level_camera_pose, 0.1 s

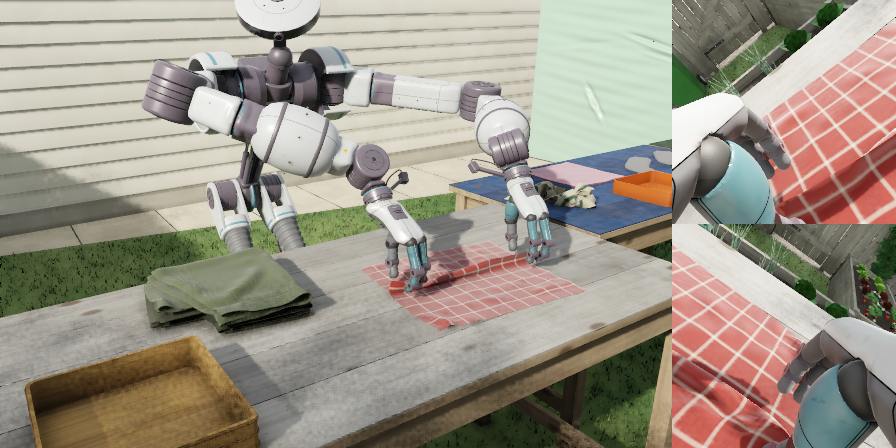R 138 541 1191, 0 100 0, 50 0 -87, 56, tips 21 20 153, 30 96 155, 6 96 155. L 438 541 1334, 0 100 0, -36 -1 93, 55, tips 21 -20 153, 30 -96 154, 6 -96 154. Base. Camera 1383, -1 33 94, 100 2 0
R535635548500600500550500413056t500500500i500500500m500500500 L610635583500600500464499593055t500500500i500500500m500500500 B500500500

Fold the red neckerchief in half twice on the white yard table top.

R534635548499600501550501413055 L609635584499600501464499593055
